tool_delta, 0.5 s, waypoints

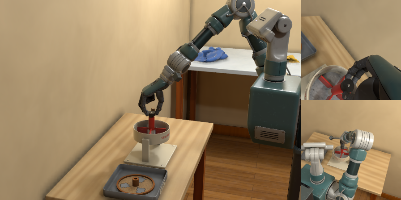R 9 639 1577, 0 100 0, -100 0 -7, 21, tips 14 29 124, 24 66 125, 5 64 124, -10 43 56, -22 42 51. Base. Camera 826, 0 35 94, 100 0 0

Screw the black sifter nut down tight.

R503499501500501604486t505517495i498490497m500493497r500500500l501499501 B500499500
